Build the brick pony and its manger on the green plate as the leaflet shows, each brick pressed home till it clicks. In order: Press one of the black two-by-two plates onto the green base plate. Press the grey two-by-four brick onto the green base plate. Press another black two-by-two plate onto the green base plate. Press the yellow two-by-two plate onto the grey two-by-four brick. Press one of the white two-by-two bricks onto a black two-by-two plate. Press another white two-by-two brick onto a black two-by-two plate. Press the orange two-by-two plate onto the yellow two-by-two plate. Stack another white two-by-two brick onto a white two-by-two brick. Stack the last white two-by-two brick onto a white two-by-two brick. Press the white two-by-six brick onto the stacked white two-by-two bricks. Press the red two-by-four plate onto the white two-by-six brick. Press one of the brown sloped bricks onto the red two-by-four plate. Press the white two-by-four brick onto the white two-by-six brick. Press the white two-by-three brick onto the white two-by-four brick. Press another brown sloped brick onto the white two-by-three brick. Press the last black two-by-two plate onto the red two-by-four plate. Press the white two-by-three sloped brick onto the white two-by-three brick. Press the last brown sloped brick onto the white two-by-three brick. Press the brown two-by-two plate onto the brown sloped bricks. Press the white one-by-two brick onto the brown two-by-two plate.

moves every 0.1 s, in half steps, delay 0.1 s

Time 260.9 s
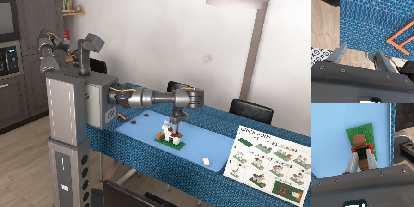C525 R544735652500600500444500417024e558649596 L365716761500600500583500444085e314616743

hold
hold
R500502500
R498502500
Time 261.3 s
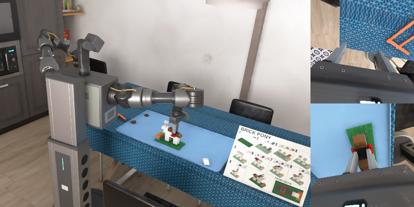C525 R544735652500600500444500417024e558649596 L365715761500600500583500444085e314616743

R498504500
hold
R500506500
R500508500
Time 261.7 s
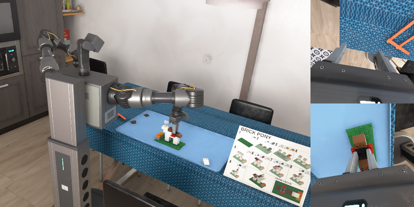C525 R544735652501600500444500417024e558649596 L365715761500600500583500444085e314616743

R500512500
R500520500
R500524500
hold
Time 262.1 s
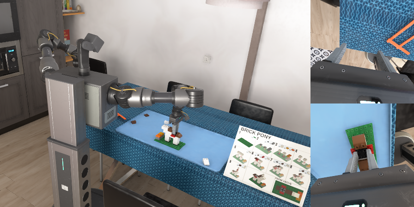C525 R544737652501600500444500417025e558649597 L365716761500600500583500444085e314616743

R500510500
R500504498
R500502498
hold
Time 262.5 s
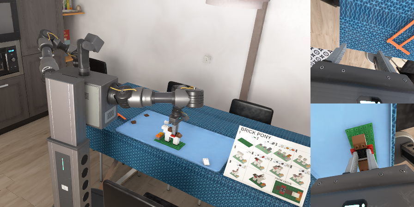C525 R544737652501600500444500417024e558650597 L365716761500600500583500444085e314616743

R500500500
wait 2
R500508500
R500512500
R500514500
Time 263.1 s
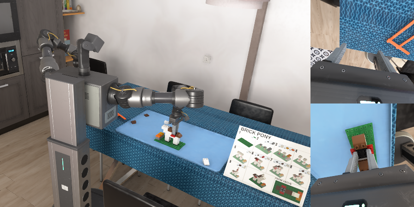C525 R544737652501600500444500417024e558650597 L365715761500600500583500444085e314616743

hold
R500508498
R500504498
R500502498
hold
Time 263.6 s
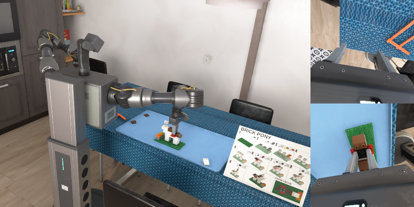C525 R544737652501600500444501417024e558650596 L365716761500600500583500444085e314616743

hold
R500502500500500502513
hold
hold
hold
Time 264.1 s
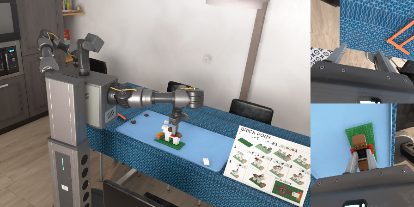C525 R544737652500600500444500417028e558650596 L365715761500600500583500444085e314616743

hold
hold
R500488500500498500500
R502470500
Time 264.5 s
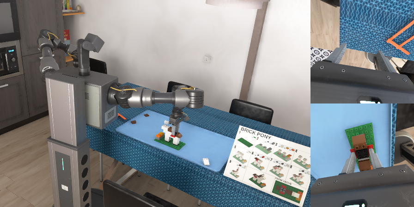C525 R544737652500600500444500417037e558650596 L365715761500600500583500444085e314616743

R512456503500490500500
R525454507500478500500
R545464511500462500506
R563482513500448500500
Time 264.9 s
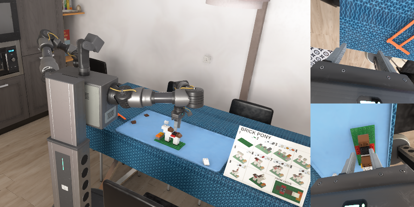C525 R547729653500600500453500411037e557649595 L365715761500600500583500444085e314616743

R579506511500436500500e501496508
R590534502500428498500e501498508
R592560486500424498500e502514502
R588584468500420498500e503540490
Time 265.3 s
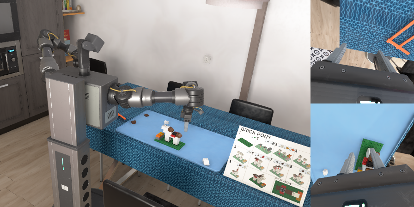C525 R563732654499600500497500400043e557648596 L365716761500600500583500444085e314616743

R575586446500420498500e501554474
R561570426500422498500e495550453
R544546414500422498500e489540436
R531526407500422498500e480536427
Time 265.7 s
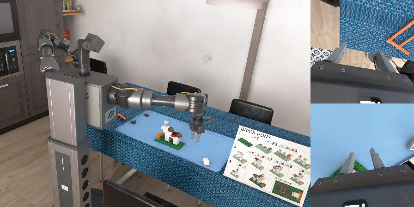C525 R578747643499600500550500414043e557656592 L365715761500600500583500444085e314616743

R521512406500422498500
R517504405500420500500
R517500405500422500500e472520430 Le500498500
R521498408500424500500e473506439
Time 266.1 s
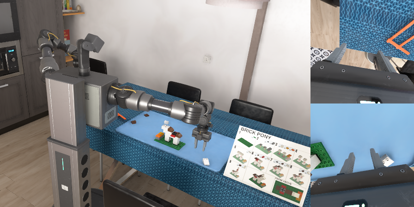C525 R582749624500600500588500453043e553663577 L365715761500600500583500444085e314616743

R522496414500428500500e478494449
R524496430500438500500e484490466
R522500450498454500500e492490485
R518504468500468500500e495492491
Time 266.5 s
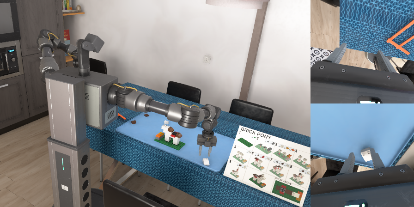C525 R587749608500600500600500498043e548663567 L365715761500600500583500444085e314616743

R510506485500482500500
hold
R500500500
hold
